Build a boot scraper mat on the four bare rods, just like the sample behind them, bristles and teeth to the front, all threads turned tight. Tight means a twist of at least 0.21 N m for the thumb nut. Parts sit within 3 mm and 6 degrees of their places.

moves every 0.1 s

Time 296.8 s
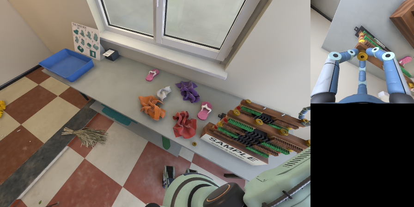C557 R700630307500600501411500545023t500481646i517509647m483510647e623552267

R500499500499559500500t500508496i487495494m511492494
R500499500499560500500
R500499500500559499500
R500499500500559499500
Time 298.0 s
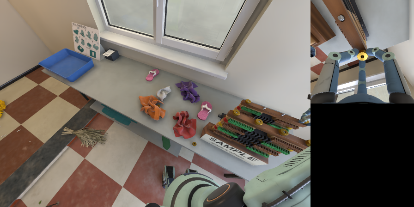C557 R699630307501600500600499499022t500481646i517510647m483509646e623551267

R500499499500559500500
R500499499500560500500
R500499499500559500500
R500499499500559500500
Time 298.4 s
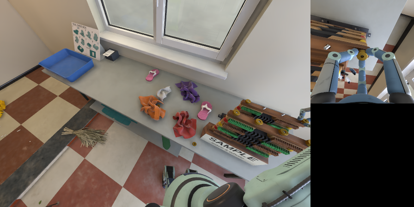C557 R699630307500600500570500428022t500481646i517509647m483509646e623552267

R500499499500559500500
R500499499500559500500
R500499499500559500500
R500499499499559499500
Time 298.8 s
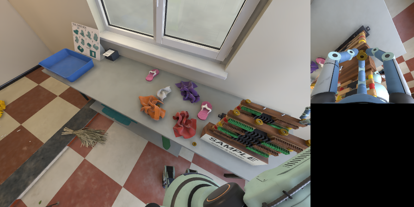C557 R700630307500600501476501403022t500480646i516509647m482508647e623552267

R500499500499559499500
R499499500500555500500t500507497i491498496m508495496
R500499500500534500500t500502499i497499499m503498499
R500499500500511500500t500499500i501500500m499500500
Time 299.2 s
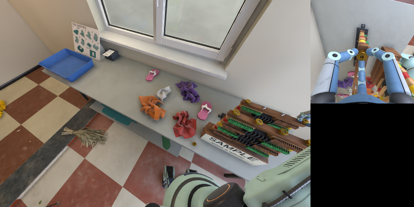C557 R700630307500600500423500436024t500480646i517510647m481509647e623552268

R500499500500502500500t500496500i503501500m498501500
Rt500495500i504502500m496502500
hold
Rt500498500i503502500m497502500
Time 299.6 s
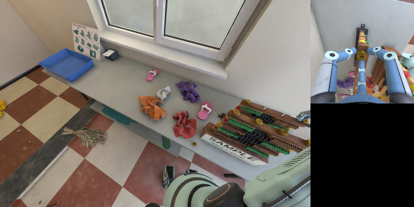C557 R700630307500600500423500436031t500475646i520511647m478510647e623552268

Rm499502500
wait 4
R500501500
hold
hold
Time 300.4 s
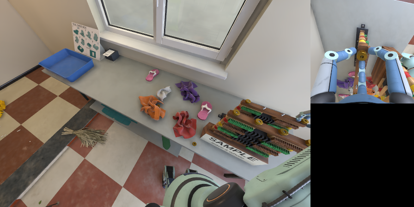C557 R700630307500600500423500436034t500475646i522512647m477512647e623552268

hold
R500500500500475500500
R500500500500450500500
R499500500500442500500
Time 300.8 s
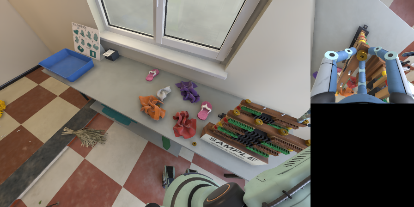C557 R700630307501600500462500408034t500475646i522512647m478512647e623552268

R500500500500441500500
R500500500500442501500
R500500500500441501500
R500500500500441500500
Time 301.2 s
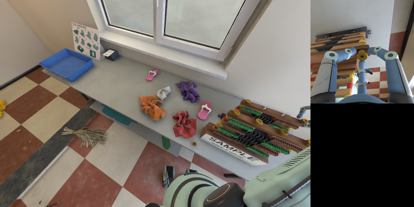C557 R699630307500600500547500412034t500475646i522512647m478512647e623552268

R500500500500441500500
R500500500500441501500
R500500500500441501500
R500500500500440500500
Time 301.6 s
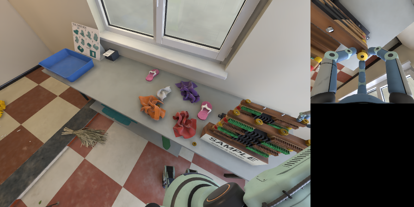C557 R699630307501600500598499482034t500475646i522512647m478512647e623552268

R500500500500441500500
R500500500500441501500
R500500500500441501500
R500500499500442500500
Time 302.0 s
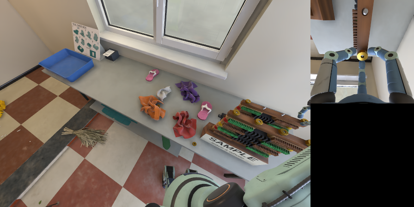C557 R699630307500600500575500566034t500475646i522512647m478512647e623552268

R500500500500442500500
R500500500500441501500
R500501500500441501500
R500500500500440500500
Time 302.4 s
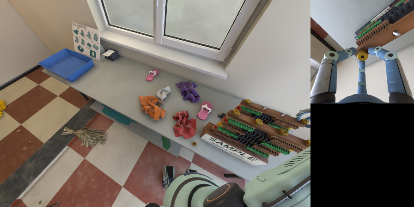C557 R699630307500600500496500600034t500475646i522512647m478512647e623552267

R500499500500441500500
R500500500500441500500
R500501500500441500500
R500500500500441500500
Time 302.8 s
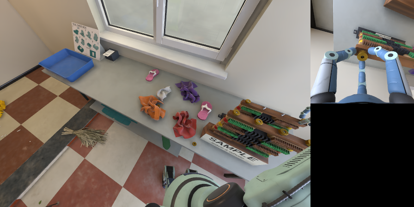C557 R700630307500600500419500559034t500475646i522512647m478512647e623552267

R500499500500442500500t500506500i495497499m506497499
R500500500500441500500t500510500
R500500500500445500500t500505500i495497500
R500500500500466500500t500499500i496498500m500501500
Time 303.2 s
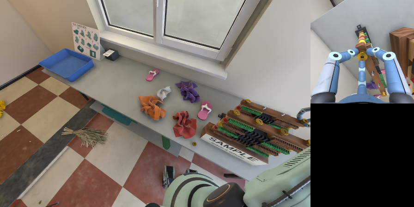C557 R700630307501600500402501481025t500480647i517510647m481510647e623552267

R499500500500489500500t500502499i499500500m502500499
R499500500500498500500t500507498i496497498m506498498
Rt500509497i494496496m509495496
hold
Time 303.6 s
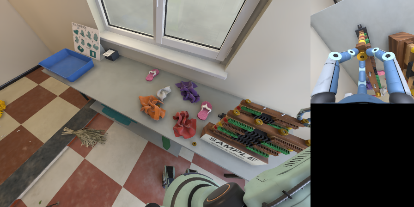C557 R699630307501600500403501477023t500481647i516510646m482510646e623552267

R500500500500504500500
R500500500500525500500
R500500500500547500500m507495497
R500500500500558500500
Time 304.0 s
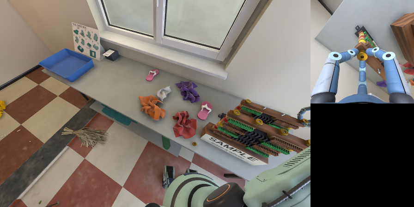C557 R700630307500600500401500513023t500481647i517509646m483511646e623552268

R500500500500559500500t500508496i492496496m507493496
R500500500500559500500t500509496i490495496m508492496
R500500500500559500500i490495495m509491495
R500500500500559500500t500509496
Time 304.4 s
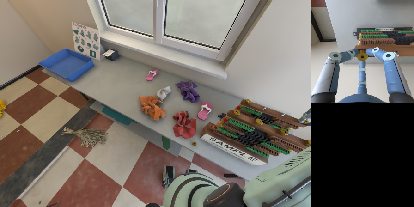C557 R700630307500600500458500591022t500482646i517509646m483510646e623552268

R500500500500559500500
R500500500500559500500
R500500500500558500500
R500500500500559500500
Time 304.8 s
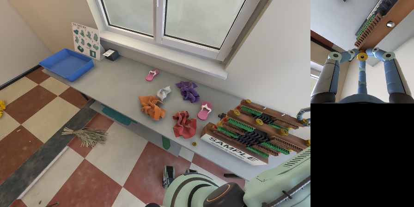C557 R699630307500600500545500589022t500482646i517509646m483510646e623552267

R501500500500560500500
R501500500500559500500m508491495
R500500499500559500500
R500500499500559500500
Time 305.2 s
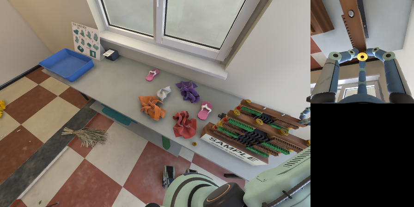C557 R699630307500600500598500521022t500481646i517509646m483510646e623552267

R500500499500560500500
R500500499500559500500
R500500499500558500500
R500500499499559500500m507491496
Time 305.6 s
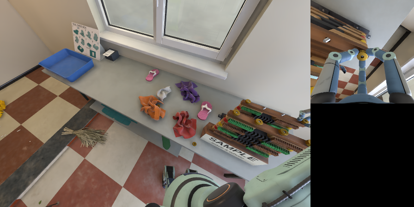C557 R699630307500600501577500437022t500481646i517509646m483510646e623552267

R500500499499559500500
R500500499500559499500
R500500499500559499500
R500499499500559500500
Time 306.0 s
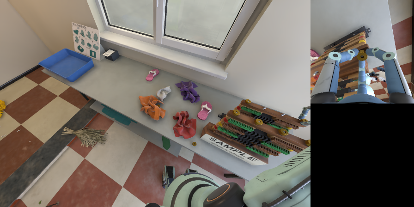C557 R700630307500600500499500400022t500481646i517509645m483509646e623552268

R500500499500559500500
R499500499500559500500
R499499500499555500500t500508497i493496497m506494497
R500500500499534500500t500503499i498499499m502498499
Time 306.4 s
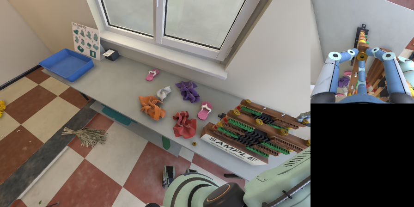C557 R699631307500600500426500433022t500481647i516509645m482509646e623552267

R500500500500512500500t500499500i501501500m499501500
Rt500497500i503502500m497501500
Rt500496500i504502500m496502500
hold
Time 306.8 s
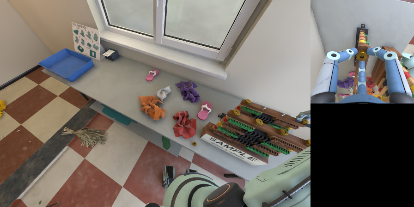C557 R700630307500600500423500436030t500477647i520511646m479511646e623552267

Rt500497500i502501500
hold
Ri501501501m500501500
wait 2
R500500500500475500500
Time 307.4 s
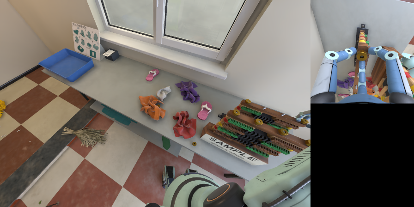C557 R700630307500600500427500432034t500475647i522512647m478512647e623552268

R500500500500450500500
R500500500500442500500
R500500500500441500500
R500500500500441500500
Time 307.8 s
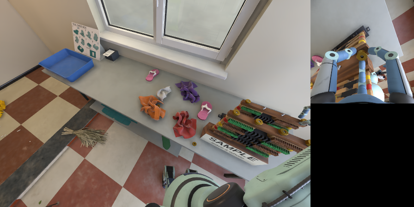C557 R700631307500600500505500400034t500475647i522512647m478512647e623552268

R500500500500442500500
R500500500500442500500
R500500500500441501500
R500500500500441501500
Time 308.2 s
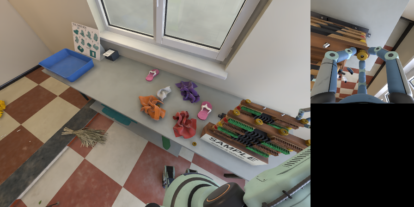C557 R700630307500600500581500441034t500475647i522512647m478512647e623552268

R500500500500441500500
R500499500500441500500
R500500500500442501500
R500501500500441501500
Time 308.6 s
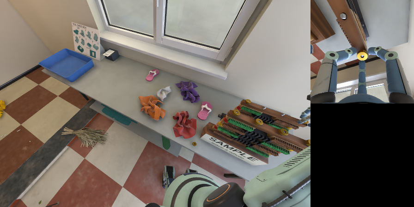C557 R700630307500600500597500526034t500475647i522512647m478512647e623552268

R500500500500441500500
R500499500500441500500
R500500500500441500500
R500501500500441501500
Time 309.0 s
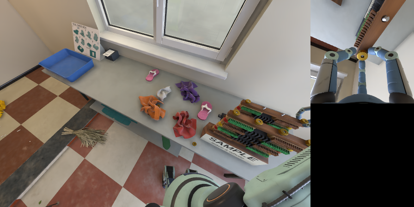C557 R700630307501600500550499587034t500475647i522512647m478512647e623552268

R500500500500441501500
R500500500500441500500
R500500500500442500500
R500500500500442500500
